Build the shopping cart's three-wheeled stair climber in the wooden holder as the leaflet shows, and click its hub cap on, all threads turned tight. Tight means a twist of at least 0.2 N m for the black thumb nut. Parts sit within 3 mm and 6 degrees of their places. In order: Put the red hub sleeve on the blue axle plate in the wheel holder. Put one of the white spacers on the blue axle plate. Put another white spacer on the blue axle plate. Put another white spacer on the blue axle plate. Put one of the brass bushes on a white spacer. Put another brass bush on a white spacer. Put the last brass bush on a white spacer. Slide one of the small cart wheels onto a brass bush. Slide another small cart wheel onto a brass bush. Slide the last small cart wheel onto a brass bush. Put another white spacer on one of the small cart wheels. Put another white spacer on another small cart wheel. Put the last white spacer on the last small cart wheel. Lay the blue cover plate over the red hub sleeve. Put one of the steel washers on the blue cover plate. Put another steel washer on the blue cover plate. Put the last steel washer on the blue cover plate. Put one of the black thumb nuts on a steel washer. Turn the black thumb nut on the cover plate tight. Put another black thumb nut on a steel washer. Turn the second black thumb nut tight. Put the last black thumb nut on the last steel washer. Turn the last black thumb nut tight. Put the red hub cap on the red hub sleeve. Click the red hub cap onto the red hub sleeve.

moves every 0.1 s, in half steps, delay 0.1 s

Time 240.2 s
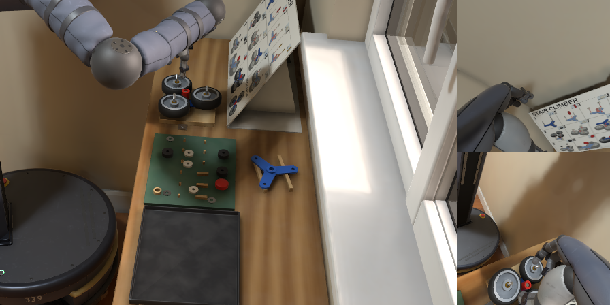C539 R487724609500600500445500583031t515515625i515579626m506543574r490540566l479539559e462673524 L527641662500600500403500477096t515512623i521394624m504394625r487393622l472396602e464649698

R500466500e500464500 L500464500e500464500
R498466500e500464500 L498466500e500466500
R500464500e500464500 L500466500e500466500
R500464502e500464502 L500466502e500466500
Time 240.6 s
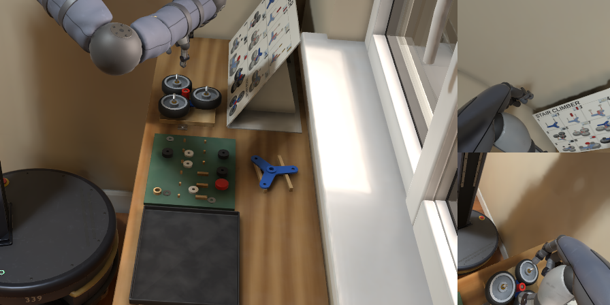C539 R487717608500600500445500583031t515514625i515579626m506543574r490540566l479539559e462665524 L527633662500600500403500477096t515512623i521394624m504394625r487393622l472396602e464642698

R500466500e500462502 L500466500e500466502
R498474500e500464502 L498472500e501470504
R500486500e500478502 L498484500
hold
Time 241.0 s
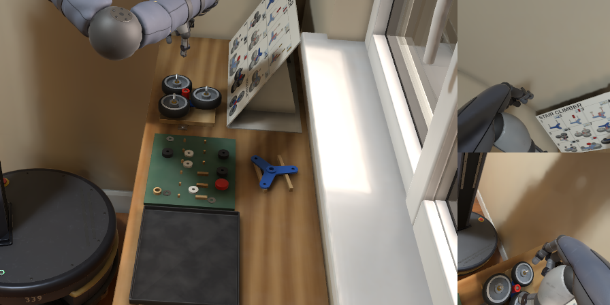C539 R487710609500600500445500583031t515514625i515579626m506543574r490540566l479539559e462657524 L527626662500600500403500477096t515512623i521394624m504394625r487393622l472396602e464634698

L502500502
R500498500
L500498500
hold
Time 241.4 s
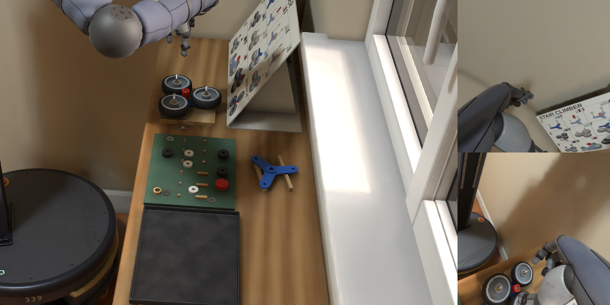C539 R487710609500600500445500583031t515514625i515579626m506543574r490540566l479539559e462656524 L528626662500600500403500477096t515512623i521394624m504394625r487393622l472396602e464634698

Ri500501500
Rt500494501i499507501
Rt500485501i499516501
Rt500478499i500522499
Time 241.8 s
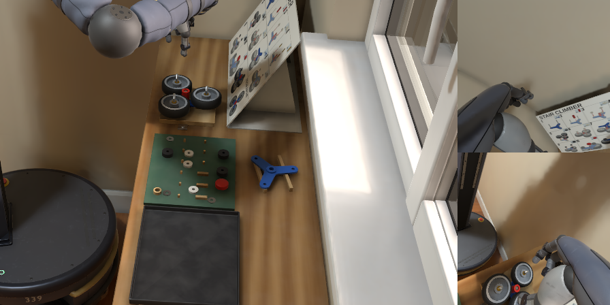C539 R487710609500600500445500583038t515511625i515584626m506543574r490540566l479539559e462656524 L527626662500600500403500477096t515512623i521394624m504394625r487393622l472396602e464634698

Rt501480497i501518497
hold
hold
hold
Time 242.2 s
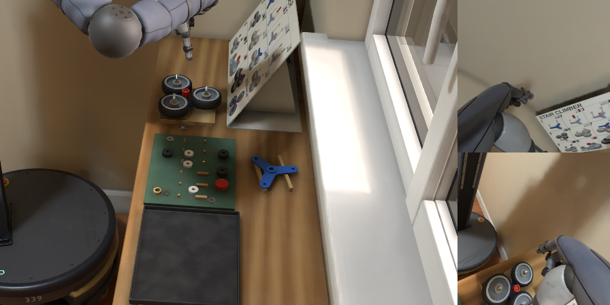C539 R487710609500600500445500583070t515489623i515605624m506543574r490540566l479539559e462656524 L527626662500600500403500477096t515512623i521394624m504394625r487393622l472396602e464634698

hold
R504514483500514500500t500512502i500495502
R508530467500528500500t500516501i500489502
R508536456500536500500t500516497i500489501
R508536456500536500500t500512491i500488496
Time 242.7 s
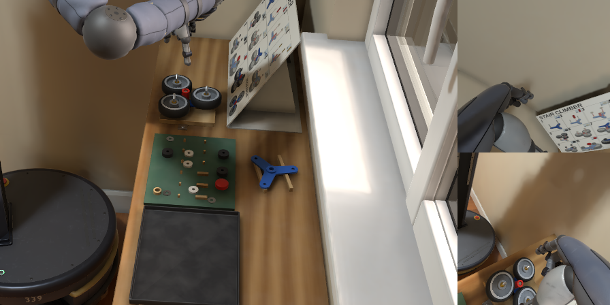C539 R488713605500600500453500588058t516498624i515600625m506543574r490540566l479539559e459656521 L528626663500600500403500477096t515512623i521394624m504394625r487393622l472396602e464634698

R508538456500538500500t501512483i500490491
R510538458500538500500t500510486i500487483
R510536458500536498500t500511491i501489486
R510538458500536498500t500509497i501490492
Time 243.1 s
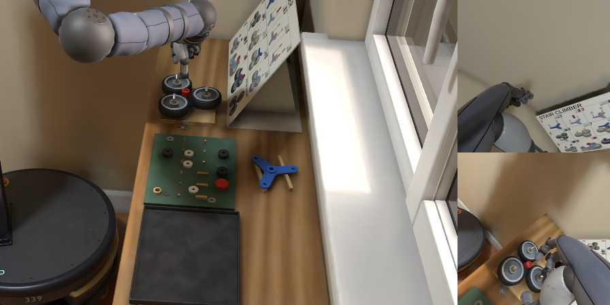C539 R490721596500600500479500598033t517515609i515582616m506543574r490540566l479539559e450654514 L527626662500600500403500477096t515512623i521394624m504394625r487393622l472396602e464634698

R508538458500538500500t501505499i501497498
R508538456500538500500i501495500
R508536456500538500500
R510538458500536500500t500501500i500497500
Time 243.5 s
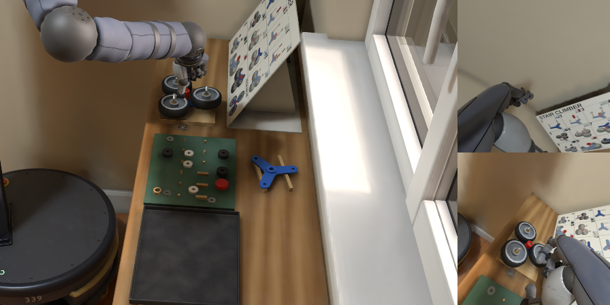C539 R492729587500600500507500600021t517522606i517574608m506543574r490540566l479539559e444651509 L527626662500600500403500477096t515512623i521394624m504394625r487393622l472396602e464634698

R510538458500536498500t499502499i500495498m500500499r500500499
R510538458500538498500t500501500i500499500m500501500r500500501
R508536458500538500500i500501500
R508536458500536500500m500500501r500500501
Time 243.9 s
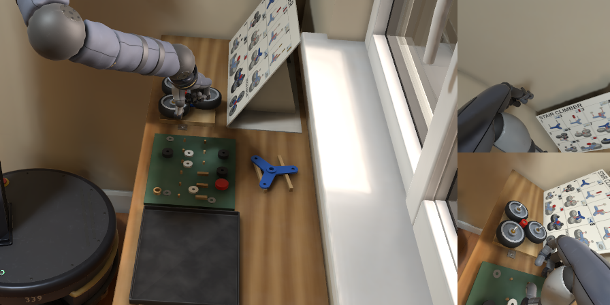C539 R494738578500600500534500594016t517524606i517568607m506543573r490540566l479539559e439649507 L527626662500600500403500477096t515512623i521394624m504394625r487393622l472396602e464634698

R510538456500536500500t500499500
R510538458500538500500
R510540458500538500500
R510540458500536498500
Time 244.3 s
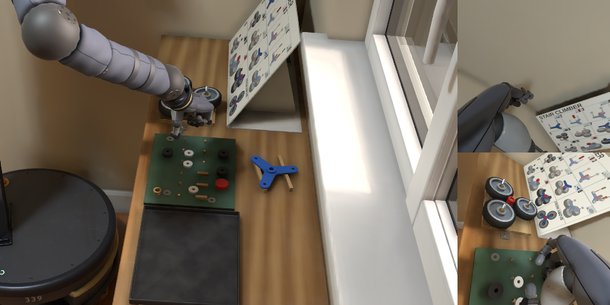C539 R496746569500600500558500581018t517523606i517571607m506543574r490540566l479539559e437649506 L527626662500600500403500477096t515512623i521394624m504394625r487393622l472396602e464634698

R509540460498534500500
R506536467500528500500
R505522481500518500500
R501508494
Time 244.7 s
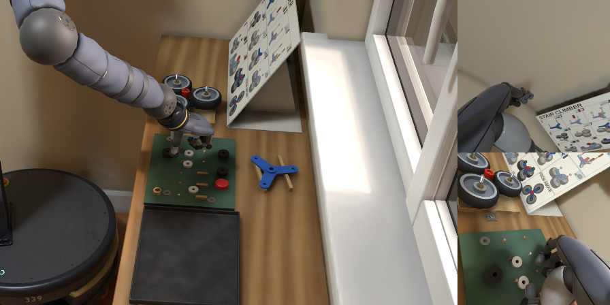C539 R498754560500600500576500565019t517523606i517571607m506543574r490540566l479539559e436651506 L527626662500600500403500477096t515512623i521394624m504394625r487393622l472396602e464634698

hold
hold
R500520500
R500540498
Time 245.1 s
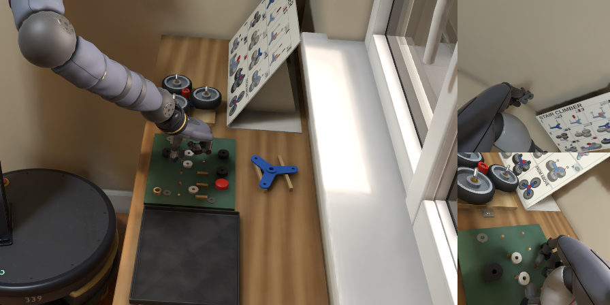C539 R498755560500600500578500562019t517523606i517571607m506543574r490540566l479539559e436652507 L527626662500600500403500477096t515512623i521394624m504394625r487393622l472396602e464634698

R500542500
R500528500
R500514500
hold
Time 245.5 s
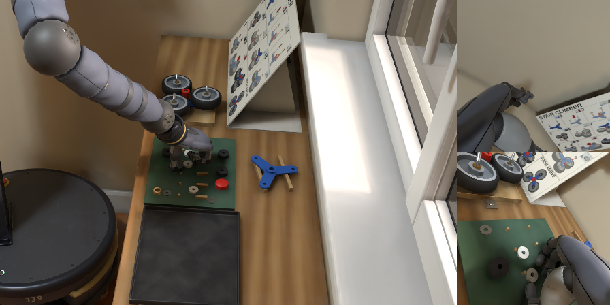C539 R498763560500600500578500562019t517523606i517571607m506543574r490540566l479539559e437658509 L528626662500600500403500477096t515512623i521394624m504394625r487393622l472396602e464634698

hold
Ri500500501
Rt500504501i500496501
Rt500505500
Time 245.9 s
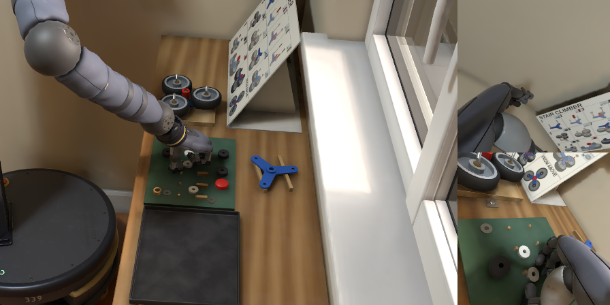C539 R498763559500600500578500562018t517523606i517570607m506543574r490540566l479539559e437658509 L527626662500600500403500477096t515512623i521394624m504394625r487393622l472396602e464634698

Ri500495500
Ri501495500
Ri501495500
Rt501502500i501495500
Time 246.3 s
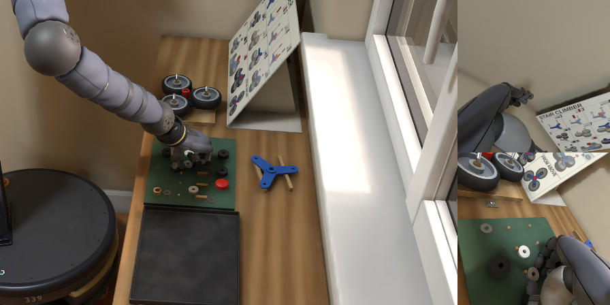C539 R498763559500600500578500562010t517528606i518564607m506543574r490540566l479539559e437658509 L527626662500600500403500477096t515512623i521394624m504394625r487393622l472396602e464634698

Rt500503500i500495500
Rt500504500i500495500
Rt500501499i500499499m500500499r500500499
Rm500500497r500500497l500500498
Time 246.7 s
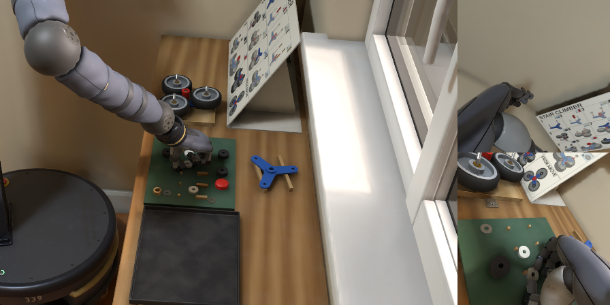C539 R498763559500600500578500562007t517530607i518561608m506543574r490540566l479539559e437658509 L527626662500600500403500477096t515512623i521394624m504394625r487393622l472396602e464634698

R500500500
R500486500t500502499i500497499m500500497r500500497l500500497
R501470506m500500497r500501498
R504460530
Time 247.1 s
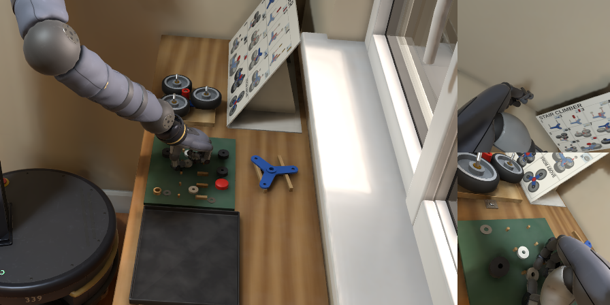C539 R498761559500600500578500562007t517530606i518561607m506543571r490540563l479540557e437657508 L528626662500600500403500477096t515512623i521394624m504394625r487393622l472396602e464634698

R508458559
R514460585r500501498l500501499e512520511
R516466601
R517470607
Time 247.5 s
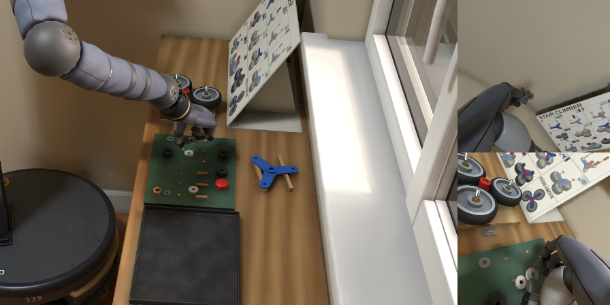C539 R500753573500600500578500562007t517530606i518562608m506543569r490541561l478540555e437658509 L527626662500600500403500477096t515512623i521394624m504394625r487393622l472396602e464634698

R517472607
R517470607
R517470607
R517470607
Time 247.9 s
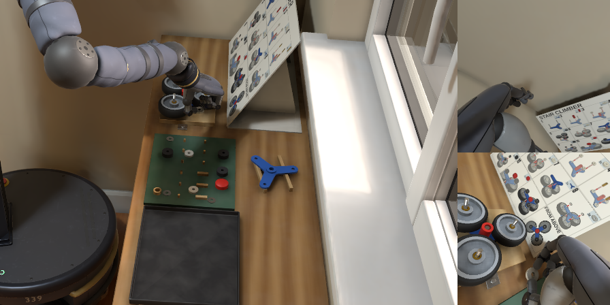C539 R504747596500600500578500562007t517530606i518562608m506543569r490541560l478541555e443669516 L527626662500600500403500477096t515512623i521394624m504394625r487393622l472396602e464634698

R516472603
R512476589500500498500
R510482569
R505490540
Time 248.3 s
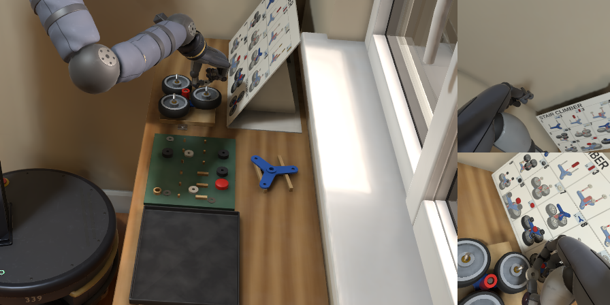C539 R507741616500600500578500562007t517530606i518562608m506543569r490541560l478541555e451680529 L528626663500600500403500477096t515512623i521394624m504394625r487393622l472396602e464634698

R502496512
hold
hold
hold
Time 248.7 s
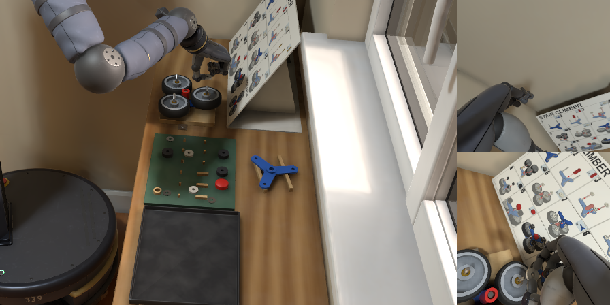C539 R508740619501600500578500562007t517530606i518562608m506543569r490541560l478541555e453682532 L527626662500600500403500477096t515512623i521394624m504394625r487393622l472396602e464634698

hold
R500516500497500508500
R502532500496500515500
R502532500496500513500e514500514
R500524500
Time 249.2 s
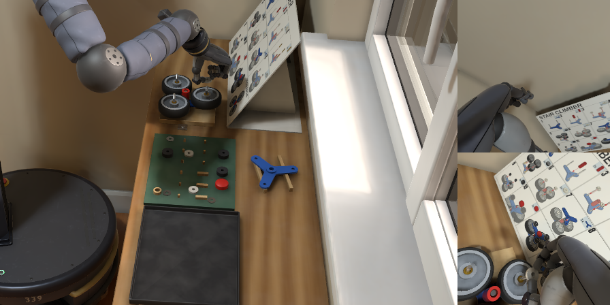C539 R508744619495600498578505562007t517530606i518562608m506543569r490541560l478541555e454682534 L527626662500600500403500477096t515512623i521394624m504394625r487393622l472396602e464634698

R500522500
R498526500
R500524500
R500522500
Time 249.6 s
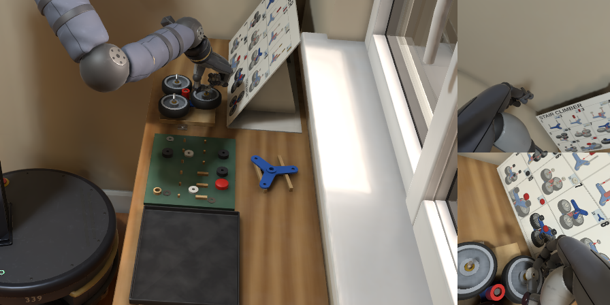C539 R507749619493600497578508562007t517530606i518562608m506543569r490541560l478541555e455683536 L527626662500600500403500477096t515512623i521394624m504394625r487393622l472396602e464634698

R500514500
hold
hold
hold
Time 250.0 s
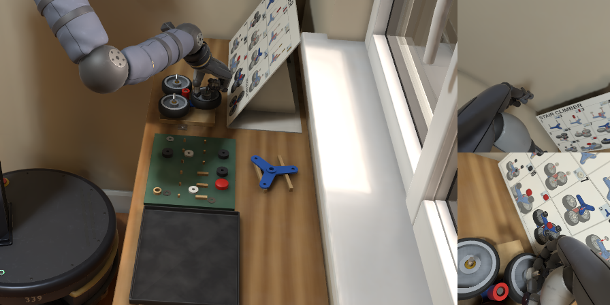C539 R508752619493600497578508562007t517530606i518562608m506543569r490541560l478541555e454685536 L527626662500600500403500477096t515512623i521394624m504394625r487393622l472396602e464634698

Rt500501500i500498500
Rt500499500i500499500
Rt500498500i500502500
Rt500497501i500503500
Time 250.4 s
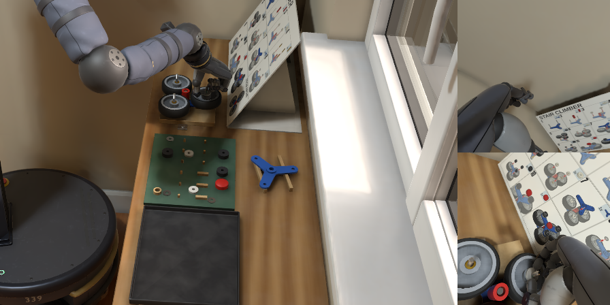C539 R508752619493600497578507562007t517530607i518561608m506543569r490541560l478541555e454685536 L527626662500600500403500477096t515512623i521394624m504394625r487393622l472396602e464634698

Rt500496500i500505500
Rt500495500i499507500m500500502r500500502l500500502
Rm500500504l501499503
Rm500500504
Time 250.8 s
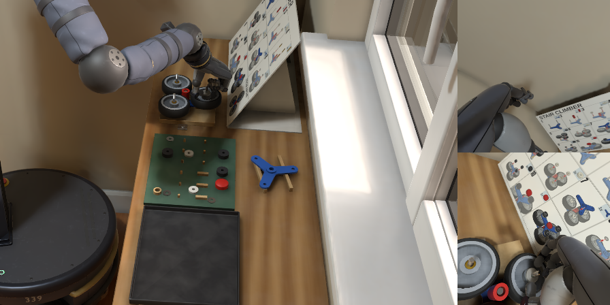C539 R508752619493600497578507562016t517524607i517568608m506543570r490541562l478540556e454685536 L527626662500600500403500477096t515512623i521394624m504394625r487393622l472396602e464634698

Rm500500503r500500502l500499502
hold
R500488500r499500502l500500501
R500466498500498500500
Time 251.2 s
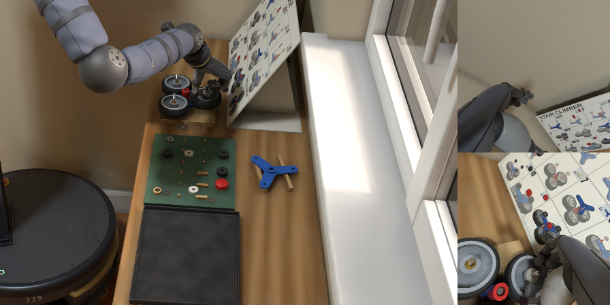C539 R508752619493600497578508562018t517523607i517570608m506543574r490541564l478539559e454684536 L527626662500600500403500477096t515512623i521394624m504394625r487393622l472396602e464634698

R499456492500496500500r500499501l501500501
R496464484500492500500r500499501
R495478478502488500500
R496490472502486500500r500500501
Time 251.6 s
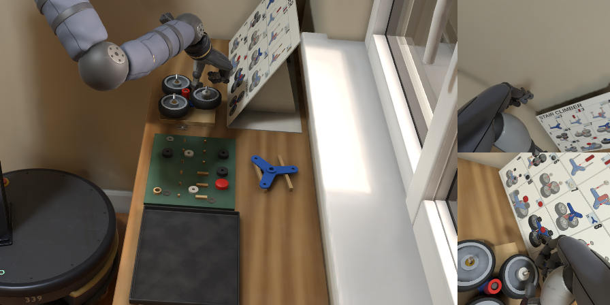C539 R507744617493600497575507566018t517523607i517570608m506543574r490540565l479539560e455681533 L527626662500600500403500477096t515512623i521394624m504394625r487393622l472396602e464634698

R493500463502482500500
R489508449502474498500
R487514437504468497500
R484518429504464499500
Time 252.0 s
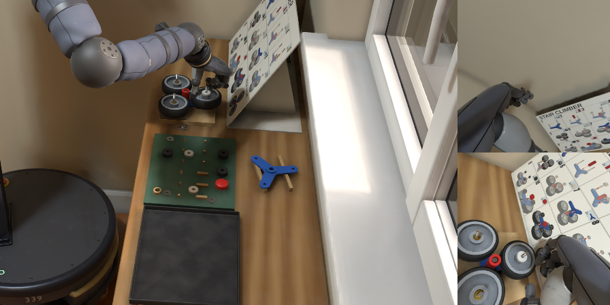C539 R505745608495600497564505577018t517523607i517570608m506543574r490541566l479539560e453675526 L527626662500600500403500477096t515512623i521394624m504394625r487393622l472396602e464634698

R486518427504464499500
R488520429502464498500
R488520429502464498500
R486520429502464498500
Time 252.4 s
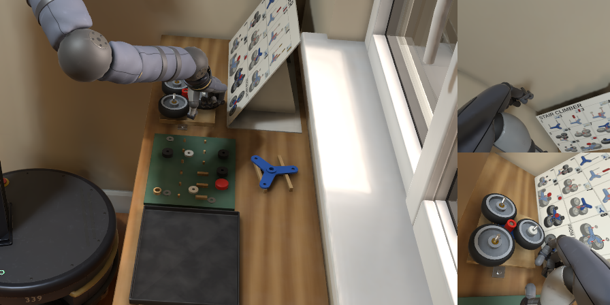C539 R503749592497600498541503591018t517523607i517570608m506543574r490541566l479539560e449666518 L527626662500600500403500477096t515512623i521394624m504394625r487393622l472396602e464634698

R486520429504462497500
R484520429504462497500
R485518433502464498500
R488516441501468496500
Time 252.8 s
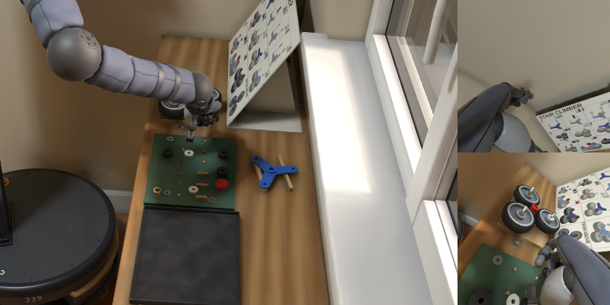C539 R500753577499600500516500599018t517523607i517570608m506543574r490541566l479539560e445664515 L527626662500600500403500477096t515512623i521394624m504394625r487393622l472396602e464634698

R492510457502476498500
R495506480
R499502496
hold
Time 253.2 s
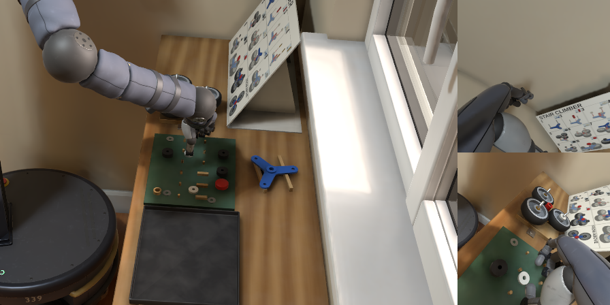C539 R498755570500600501502499600018t517523607i517570608m506543574r490541566l479539560e443664514 L527626662500600500403500477096t515512623i521394624m504394625r487393622l472396602e464634698

hold
R500520502
R500540502
R500542500
R502528500498500498500
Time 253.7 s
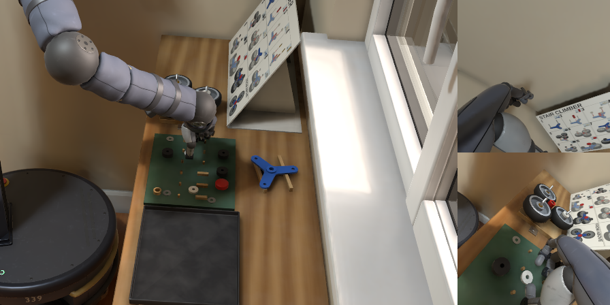C539 R498760570500600501502499600018t517523607i517570608m506543574r490541566l479539560e444667516 L527626662500600500403500477096t515512623i521394624m504394625r487393622l472396602e464634698

R500514500
hold
Ri500501500
hold
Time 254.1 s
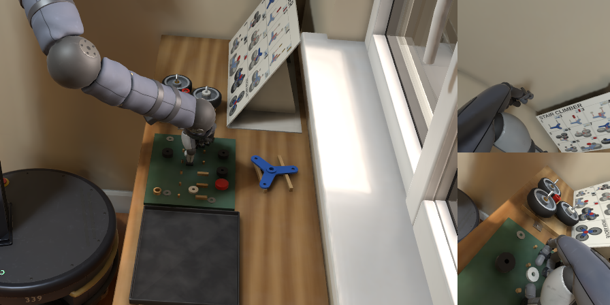C539 R499763570500600500502500600018t517523607i517570607m506543574r490541566l479539560e444670517 L527626662500600500403500477096t515512623i521394624m504394625r487393622l472396602e464634698

Rt500505500i500496501
hold
Ri500495501
Rt500502500i500495500
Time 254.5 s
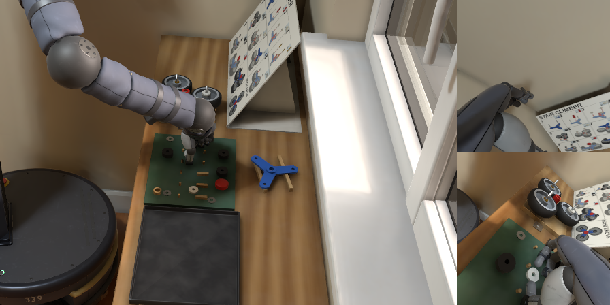C539 R498763570500600500502500600012t517527607i517567608m506543574r490541566l479539560e444669517 L527626662500600500403500477096t515512623i521394624m504394625r487393622l472396602e464634698

Ri501495500
Rt500502500i500495500
Rt500503499i500495500
Rt500500499i500499500
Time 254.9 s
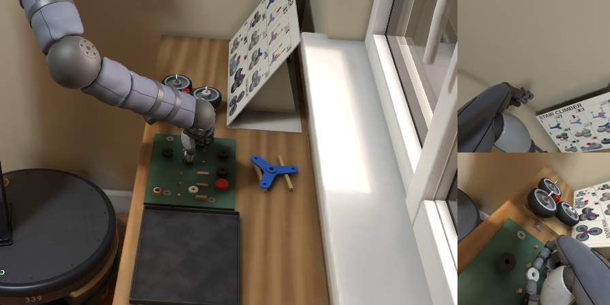C539 R498763570500600500502500600008t517529607i518562608m506543574r490541566l479539560e444669517 L527626662500600500403500477096t515512623i521394624m504394625r487393622l472396602e464634698

R500500500t500501499i500499499m500500498r500500498l500500498
R500490500t501503499i501497499m500500497r500500497
R501476504m500500497r500500497l500500497e503480492
R497460519m500500497r500500497
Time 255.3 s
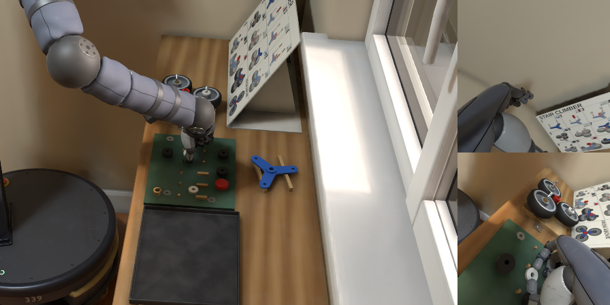C539 R498762570500600500502500600007t518530606i518561608m506543571r490540564l479539558e444669517 L528626662500600500403500477096t515512623i521394624m504394625r487393622l472396602e464634698

R489450538t500502499l500501498
R480450561r500501498
R477454580m500501499
R476458588
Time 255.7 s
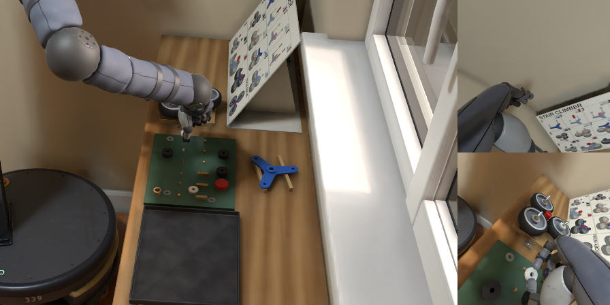C539 R496752580500600499502501600006t518531607i518561608m506543569r490541561l478540556e444664514 L527626662500600500403500477096t515512623i521394624m504394625r487393622l472396602e464634698

R474460590
R474462590
R474466588502500502500
R478474574e525510521
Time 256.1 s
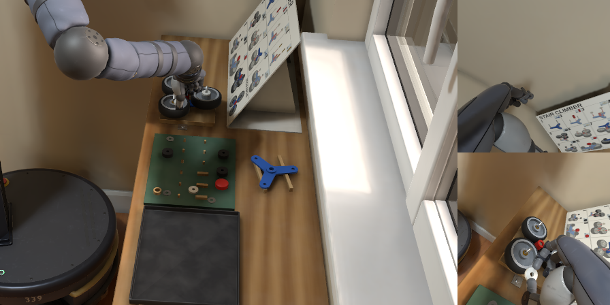C539 R490744599501600499502501600007t518531607i518561608m506544568r490541561l478540556e448664516 L527626662500600500403500477096t515512623i521394624m504394625r487393622l472396602e464634698

R484482557
R490490532
hold
R500500500
